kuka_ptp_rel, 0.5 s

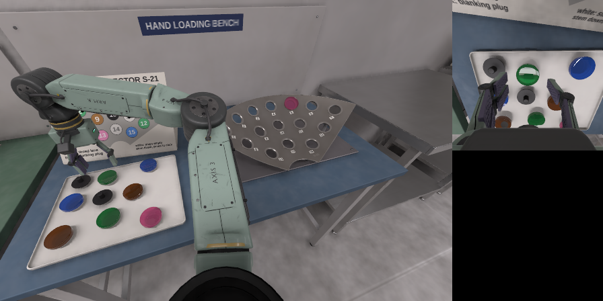R joints -2 107 -84 84 -74 97 -110, 615 404 935, 0 0 -100, 30 -95 0, 74. Torso joints 599. Base. Head 0 42. Camera 239 0 1335, 74 0 -67, 0 -100 0

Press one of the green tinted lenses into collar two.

PTP_REL {A1 0.68, A2 -2.15, A3 -1.70, A4 2.53, A5 -1.78, A6 -2.44, A7 1.09}
